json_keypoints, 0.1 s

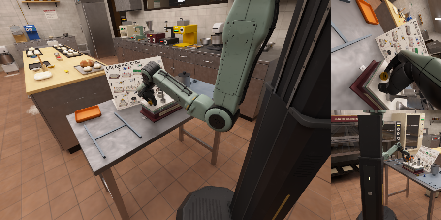R 442 -294 104, -23 -30 -93, 80 -60 0, 23, tips 19 26 149, 20 85 150, 8 52 89, -13 49 80. Base. Camera 211 472 535, 16 -83 -53, -99 -15 -6
{"arm": {"points": [469.0, -258.7, 215.8, 424.5, -281.4, 104.5, 459.3, -307.4, 104.4], "thumb": [19.3, 26.4, 148.9], "index": [19.5, 85.5, 150.2], "middle": [8.1, 52.3, 89.1], "ring": [-13.4, 48.6, 79.8]}, "base": [0.0, 0.0, 0.000]}

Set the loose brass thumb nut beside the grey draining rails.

{"arm": {"points": [471.3, -260.4, 214.9, 427.9, -283.5, 103.4, 462.1, -309.2, 103.6], "thumb": [19.8, 27.8, 147.9], "index": [19.5, 85.0, 150.3], "middle": [8.1, 52.4, 89.3], "ring": [-13.4, 47.6, 79.8]}}
